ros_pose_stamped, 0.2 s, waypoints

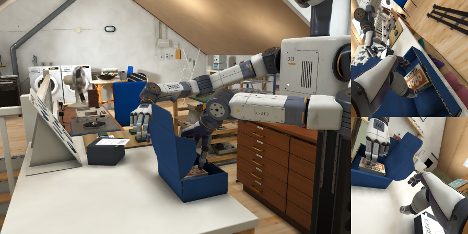R 703 -132 960, 20 36 -91, 45 79 41, 73, tips 15 3 125, 24 91 126, 6 90 126, -10 40 66, -21 39 59. L 601 69 925, 25 0 -97, 0 100 0, 73, tips 15 -3 125, 24 -91 125, 6 -91 125, -10 -40 66, -22 -39 59. Base. Camera 973 883 1264, -35 -91 -22, -93 36 -3
right_pose: {position: {x: 0.7028, y: -0.1316, z: 0.9600}, orientation: {x: 0.249, y: 0.946, z: 0.204, w: 0.050}}
right_gripper: {position: 0.0725}
right_thumb: {thumb_x: 0.0148, thumb_y: 0.0032, thumb_z: 0.1247}
right_index: {index_x: 0.0237, index_y: 0.0910, index_z: 0.1257}
right_middle: {middle_x: 0.0061, middle_y: 0.0905, middle_z: 0.1257}
right_ring: {ring_x: -0.0098, ring_y: 0.0402, ring_z: 0.0663}
right_little: {little_x: -0.0210, little_y: 0.0391, little_z: 0.0593}
left_pose: {position: {x: 0.6006, y: 0.0694, z: 0.9251}, orientation: {x: -0.002, y: 0.992, z: 0.001, w: 0.127}}
left_gripper: {position: 0.0728}
left_thumb: {thumb_x: 0.0146, thumb_y: -0.0032, thumb_z: 0.1246}
left_index: {index_x: 0.0238, index_y: -0.0909, index_z: 0.1252}
left_middle: {middle_x: 0.0061, middle_y: -0.0911, middle_z: 0.1251}
left_ring: {ring_x: -0.0098, ring_y: -0.0402, ring_z: 0.0661}
left_little: {little_x: -0.0215, little_y: -0.0392, little_z: 0.0595}
base: {forward: 0.0000, left: 0.0000, turn_left: 0.000}

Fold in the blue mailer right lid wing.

right_pose: {position: {x: 0.7073, y: -0.1095, z: 0.9599}, orientation: {x: 0.248, y: 0.946, z: 0.201, w: 0.054}}
right_gripper: {position: 0.0726}
right_thumb: {thumb_x: 0.0148, thumb_y: 0.0030, thumb_z: 0.1247}
right_middle: {middle_x: 0.0061, middle_y: 0.0907, middle_z: 0.1257}
right_ring: {ring_x: -0.0107, ring_y: 0.0402, ring_z: 0.0660}
right_little: {little_x: -0.0207, little_y: 0.0392, little_z: 0.0593}
left_pose: {position: {x: 0.6001, y: 0.0702, z: 0.9132}, orientation: {x: -0.003, y: 0.992, z: 0.001, w: 0.129}}
left_thumb: {thumb_x: 0.0147, thumb_y: -0.0033, thumb_z: 0.1246}
left_index: {index_x: 0.0238, index_y: -0.0911, index_z: 0.1259}
left_middle: {middle_x: 0.0061, middle_y: -0.0910, middle_z: 0.1251}
left_ring: {ring_x: -0.0098, ring_y: -0.0402, ring_z: 0.0659}
left_little: {little_x: -0.0215, little_y: -0.0396, little_z: 0.0596}
base: {forward: 0.0001, left: 0.0000, turn_left: 0.000}
